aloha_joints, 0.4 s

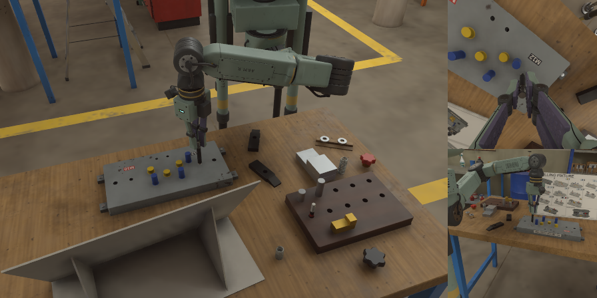R joints -25 106 71 110 68 101 40, 582 -237 107, 0 -1 -100, -77 64 0, 10. Torso joints 559. Base. Camera 1359 -197 731, -76 3 -65, 6 100 -2
[-0.437, 1.852, 1.237, 1.925, 1.185, 1.766, 0.694, 0.08, 0.559, 0.000, 0.000, 0.000]

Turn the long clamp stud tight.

[-0.451, 1.846, 1.228, 1.936, 1.182, 1.776, 1.677, 0.00, 0.559, 0.000, 0.000, 0.000]
